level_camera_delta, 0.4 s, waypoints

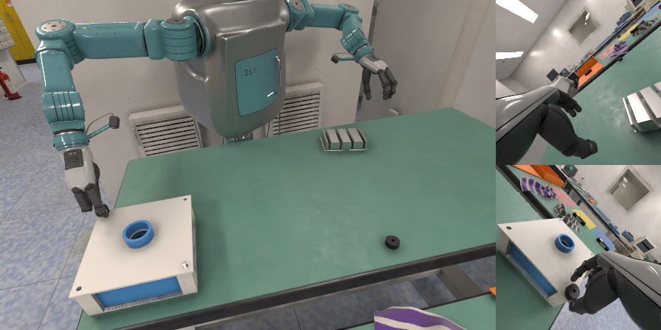R -357 396 441, 0 100 -1, 29 -1 -96, 17, tips 4 25 125, 26 69 126, 7 45 71. L 405 372 884, 14 94 -31, -37 34 87, 61, tips 15 -9 125, 21 -85 125, 4 -85 125. Base. Camera 503, -5 57 82, 100 8 0

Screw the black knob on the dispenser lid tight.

R500500500500500500483t501516500i501484498m500500499 L500500500500500500501t500500500i500500500m500500500 B500500500
